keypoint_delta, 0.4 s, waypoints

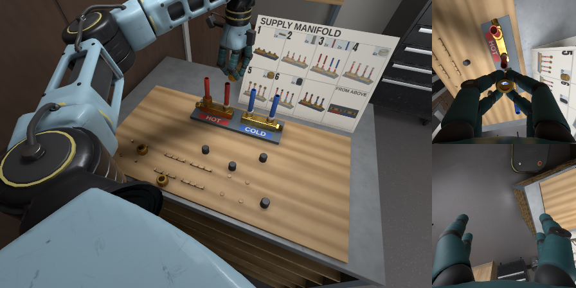R 503 202 -12, 0 100 0, -72 0 69, 112, tips 19 -66 131, 19 66 131, -19 66 131, -19 -66 131. L 49 348 518, 0 100 0, 62 0 79, 1, tips 19 10 130, 19 -7 131, -19 -9 130, -19 12 131. Base. Head 44 53. Camera 562, 0 80 60, 100 0 0

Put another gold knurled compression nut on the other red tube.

R499500500t500500500i500500500m500500500r500500500 L485509509499499498505499505t500493497i501514494m501512494r501485493 B500500500 E498500
